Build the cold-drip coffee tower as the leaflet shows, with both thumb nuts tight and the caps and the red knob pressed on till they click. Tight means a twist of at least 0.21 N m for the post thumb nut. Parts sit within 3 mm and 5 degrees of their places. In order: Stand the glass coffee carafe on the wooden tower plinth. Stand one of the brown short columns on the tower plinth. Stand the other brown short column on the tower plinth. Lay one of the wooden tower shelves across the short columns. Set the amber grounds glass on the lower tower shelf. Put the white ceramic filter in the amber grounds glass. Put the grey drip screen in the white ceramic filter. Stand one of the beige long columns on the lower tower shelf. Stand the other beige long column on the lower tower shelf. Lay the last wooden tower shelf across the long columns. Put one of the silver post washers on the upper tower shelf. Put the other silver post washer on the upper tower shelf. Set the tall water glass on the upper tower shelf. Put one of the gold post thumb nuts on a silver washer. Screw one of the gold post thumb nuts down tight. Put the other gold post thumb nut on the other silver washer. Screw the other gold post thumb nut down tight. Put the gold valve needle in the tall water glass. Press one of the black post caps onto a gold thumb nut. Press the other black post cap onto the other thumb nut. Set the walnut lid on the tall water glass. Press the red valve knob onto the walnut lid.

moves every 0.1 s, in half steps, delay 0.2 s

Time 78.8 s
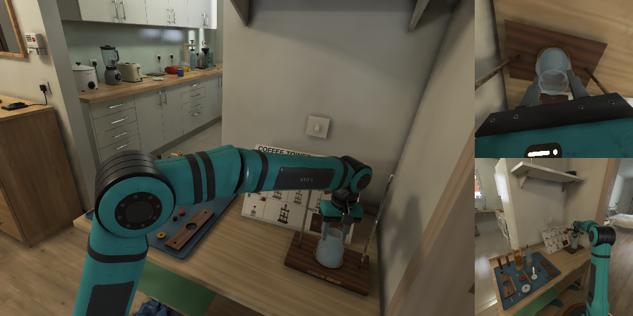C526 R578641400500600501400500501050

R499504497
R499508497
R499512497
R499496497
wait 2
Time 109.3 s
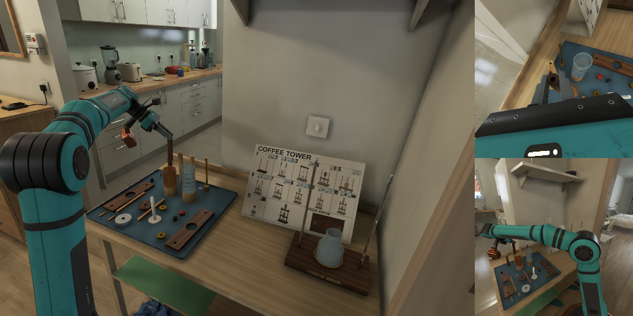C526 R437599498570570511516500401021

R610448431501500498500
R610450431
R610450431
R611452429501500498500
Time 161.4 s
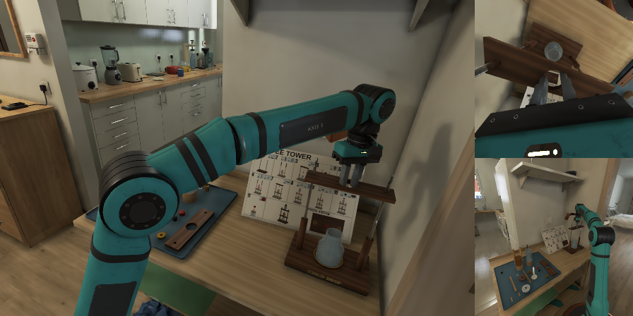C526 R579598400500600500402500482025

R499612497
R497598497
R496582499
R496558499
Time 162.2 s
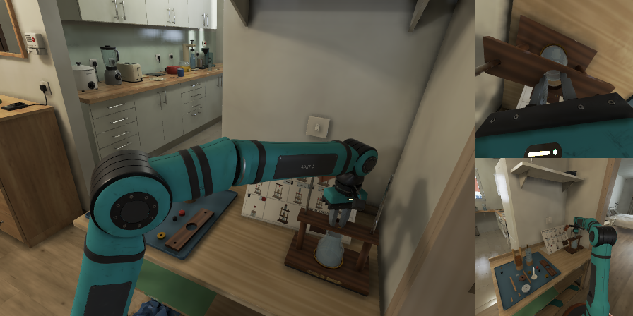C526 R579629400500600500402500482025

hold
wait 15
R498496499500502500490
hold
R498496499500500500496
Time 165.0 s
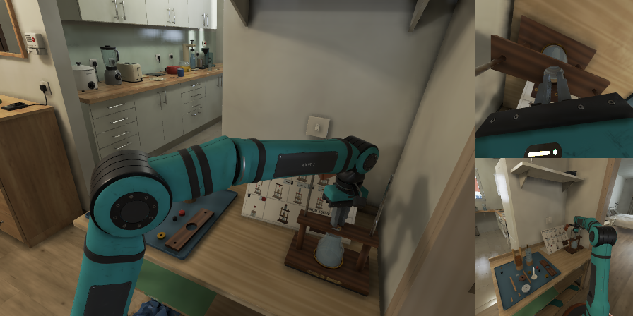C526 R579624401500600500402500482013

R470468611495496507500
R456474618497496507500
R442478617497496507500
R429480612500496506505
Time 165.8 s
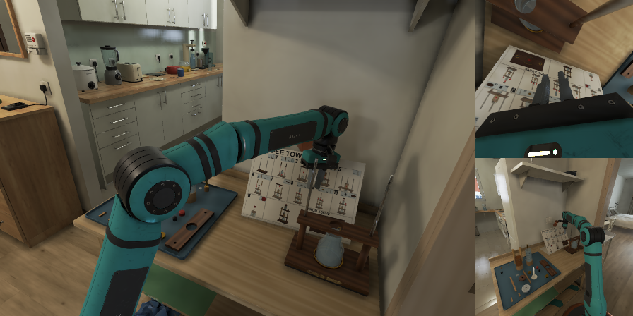C526 R563614437494600496403493478026

R384494571
R380494565503500499508
R377496562
R377498557503502499509
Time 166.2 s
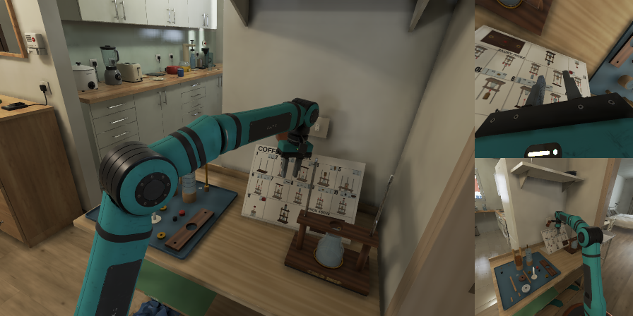C526 R544613451493600496403493477043

R375500557
R376502555504500500508
R376502555
R376502555503502497508
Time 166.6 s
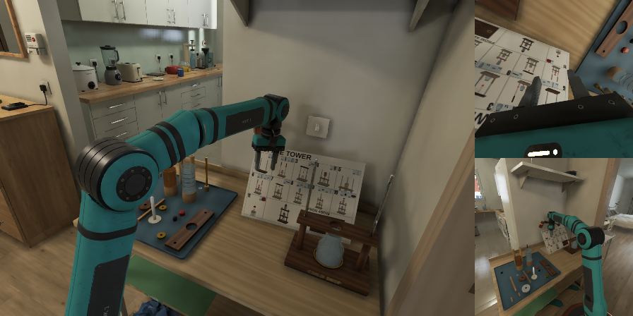C526 R523613462495600497403494478060

R376504555
R375506557503502499506
R375506557503500499500
R375506557503500499500
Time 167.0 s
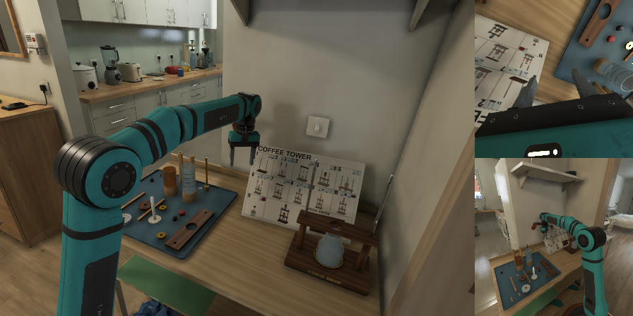C526 R501615472496600498402496479074

R376508555503500499500
R376510553503502499500
R375514550
R374516548503502499500
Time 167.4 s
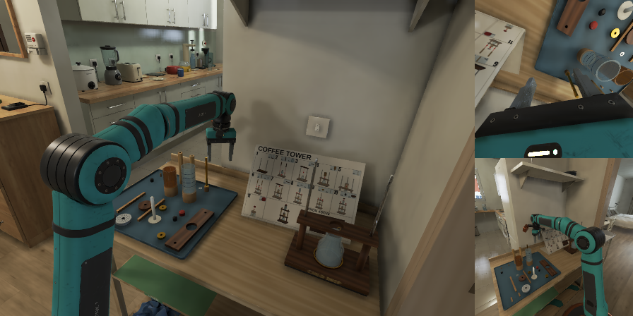C526 R480616482498600499402497479074

R372522542
R372528536503502499500
R372536525501502498500
R376542514501504498500
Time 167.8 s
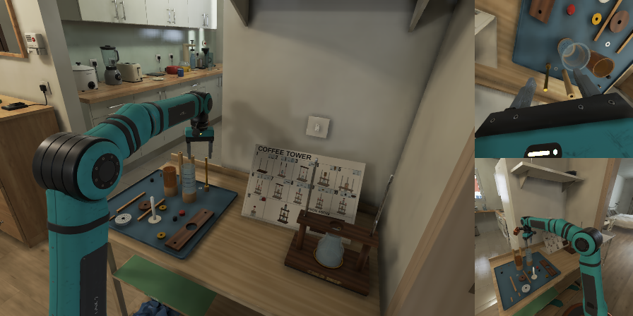C526 R458620491499600500402499480074

R390544502
R406542494500504500500
R432534488
R455524489
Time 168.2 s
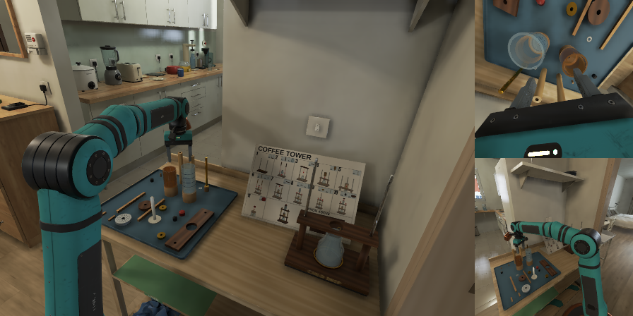C526 R437627494500600500402500482074

R478512491
hold
hold
hold
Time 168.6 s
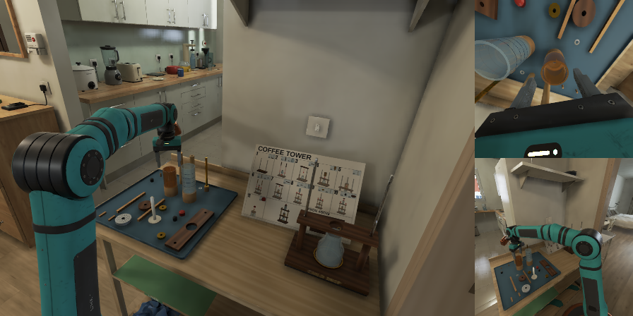C526 R429632492500600500402500483074

hold
hold
R501498498
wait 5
R499504497
R499514497
R501526498500502500500
R501534498
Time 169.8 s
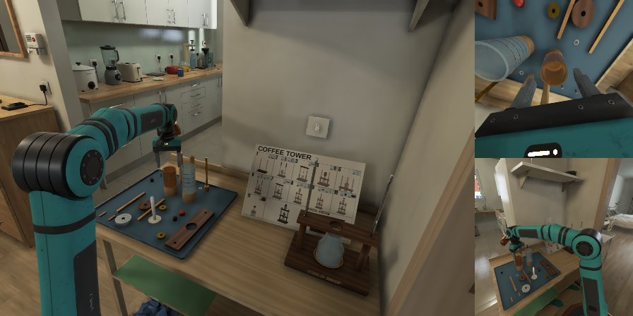C526 R429633492500600500402500483074

R501532498
R499524497
hold
hold
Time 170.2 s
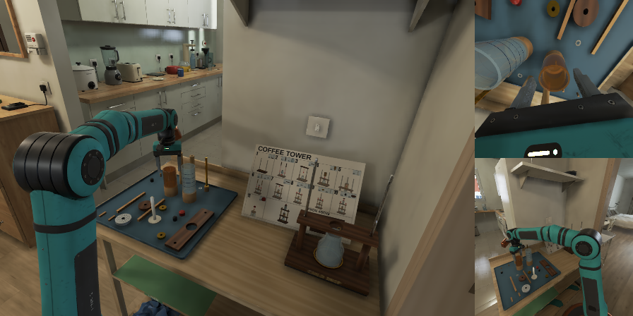C526 R429638492500600500401500484074

hold
R500498500500500500473
hold
hold
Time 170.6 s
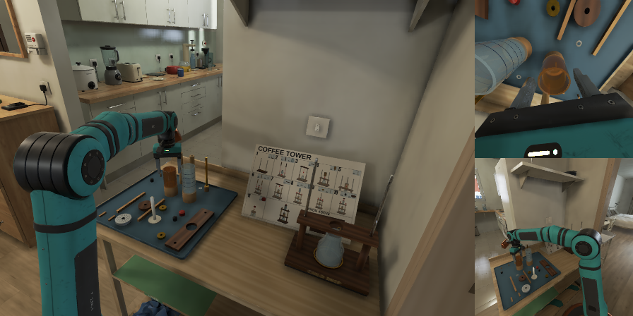C526 R429639492500600500401500484074

hold
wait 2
R499482497
R499462497
R499434497
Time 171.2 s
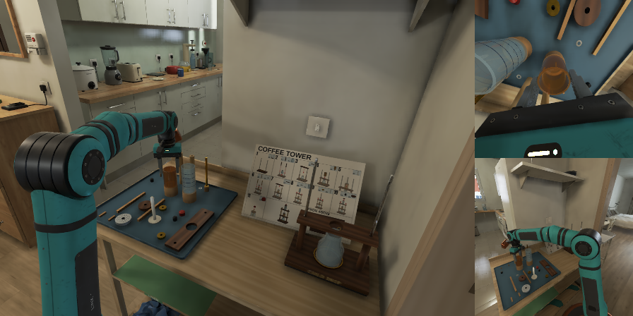C526 R429639492500600500401500484057

R500416496
R501412492
R503420482
R508432456499500502500
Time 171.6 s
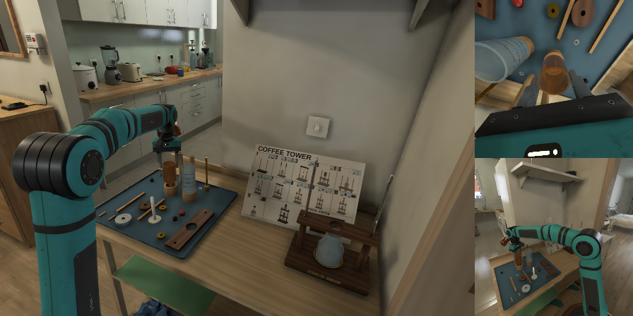C526 R429629492500600500401500484057

R515440429499500504500
R529450402496500505500
R543456388496500505500
R561464388496500505500
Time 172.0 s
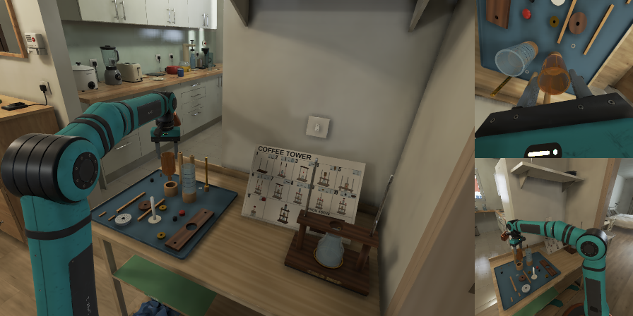C526 R431617484498600499401498484057

R575468394
R589472404497500501500
R597472411
R603474418
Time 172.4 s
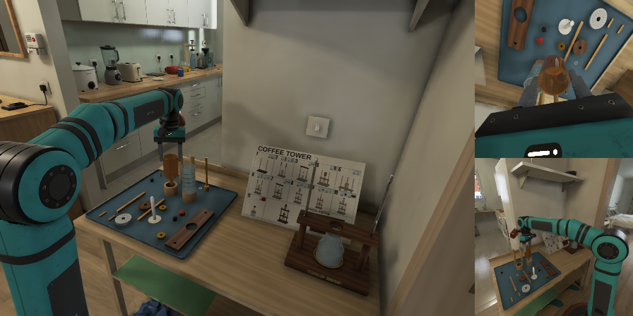C526 R442611465496600498401495484057

R608474422
R611474425
R611476425
R613476426
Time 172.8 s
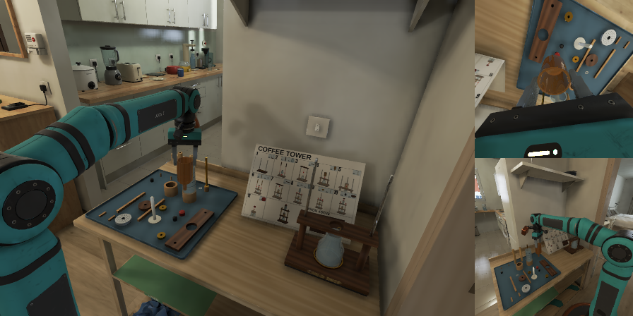C526 R460607451495600497401495484057

R613476426499500497500
R613476426
R612476428
R614478428499500497500
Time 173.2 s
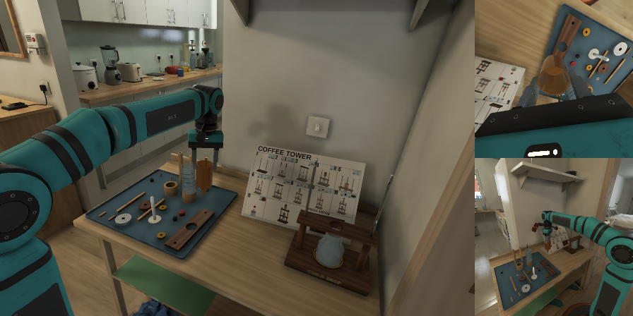C526 R479603438496600497401495484057

R615478431
R615478431
R615476431499500497500
R616476429
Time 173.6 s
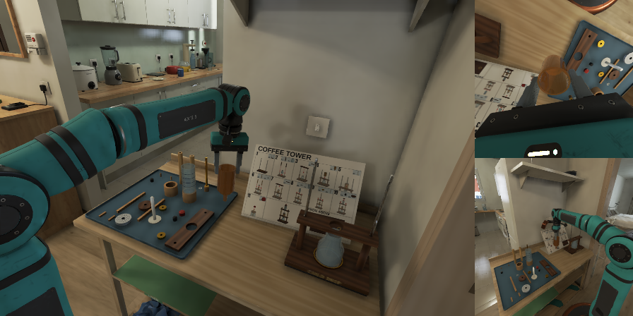C526 R499600426496600497401496484057

R616476429500500496500
R615478431
R616478433
R617478436
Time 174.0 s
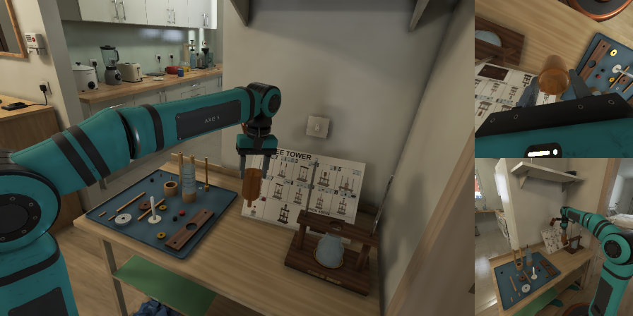C526 R519596413497600497401497484057

R619478437
R622480445501500498500
R626480452501500496500
R629480466
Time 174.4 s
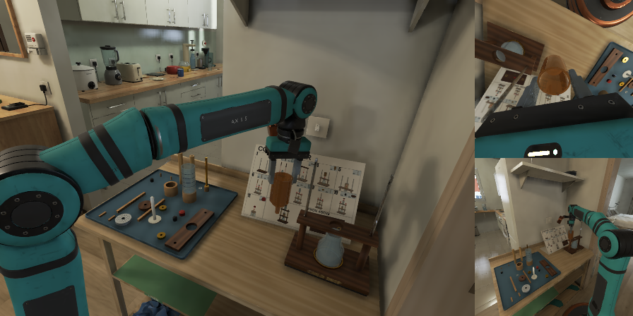C526 R539592402497600497401497484057

R632482480501500496500
R627490498
R620498510501500496500
R594512517
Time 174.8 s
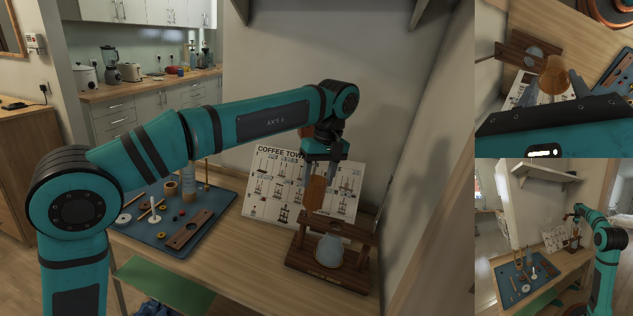C526 R562589397499600499401499484057

R567524515503500499500
R535530509503500499500
R514528503
R503518499
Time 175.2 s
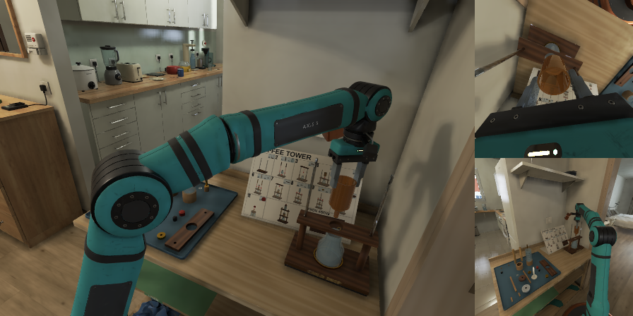C526 R578592400500600499401499484057

hold
hold
R498498499
hold
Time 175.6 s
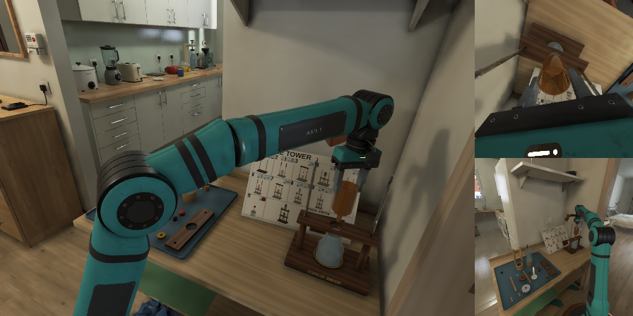C526 R579596400500600500401500484057

hold
hold
hold
R496496499
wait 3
R497496497
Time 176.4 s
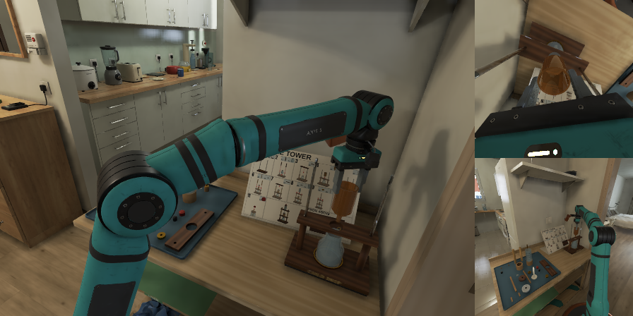C526 R579596400500600500401500484057

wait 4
R497500497
R497504497
R497508497
R498510499
R498510499
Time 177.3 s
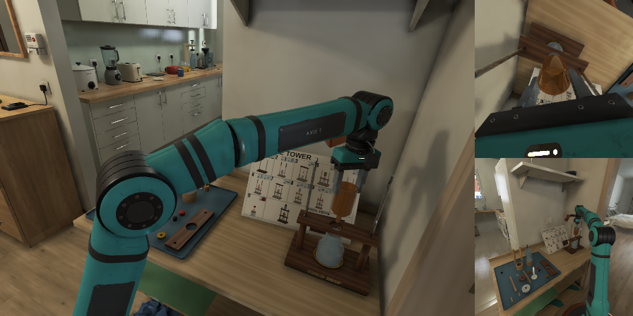C526 R579597400500600500401500484057

R498510499
R497508497
R497508497
R497508497
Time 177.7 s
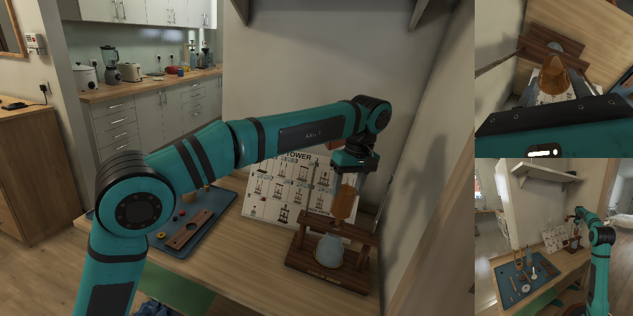C526 R579600400500600500401500484057

R498510499
R498510499
R498510499
R499508497
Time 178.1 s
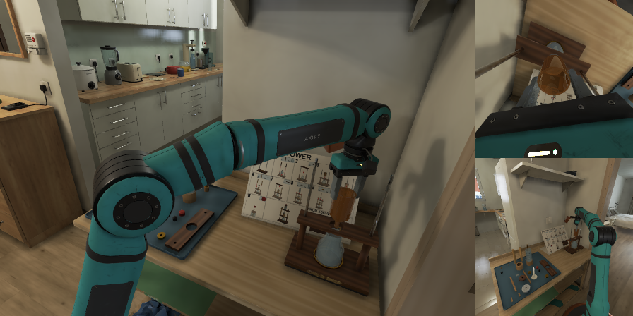C526 R579602400500600500401500484057

R499508497
R497510497
R497510497
R497510497
